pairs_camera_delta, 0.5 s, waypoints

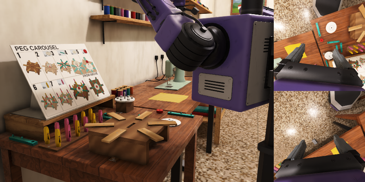R 576 -213 1253, 0 98 21, -80 13 -58, 94. L 176 -213 1057, 0 98 21, -80 13 -58, 94. Base. Camera 346, -1 -98 -21

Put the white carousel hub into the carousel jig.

R: position x=-1 y=+0 z=+0 rotation rx=+0.0 ry=+0.0 rz=-0.1 | L: position x=-2 y=+0 z=+0 | base forward=+0 left=+0 turn_left=+16.8
